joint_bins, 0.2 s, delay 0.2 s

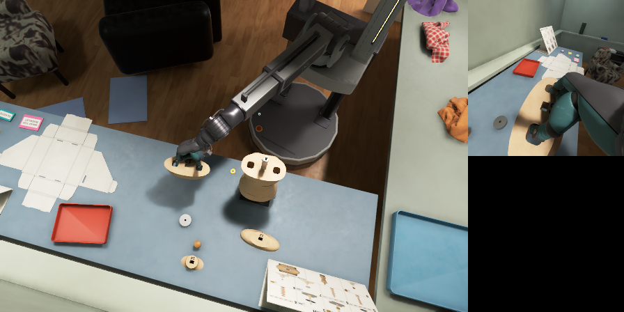R joints 13 94 161 -22 -52 74, 818 -210 1003, 47 17 -87, 35 -94 1, 39, tips 15 5 123, 15 85 123, 7 33 70, -8 29 65, -17 31 57. Torso joints 627. Base. Camera 1051 150 2178, -29 -18 -94, -52 86 0

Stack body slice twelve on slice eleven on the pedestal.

121 142 124 126 111 130 66 128 128 128 128 128 128 128 128 128 128 128 128 128 128 128 128 128 128 128
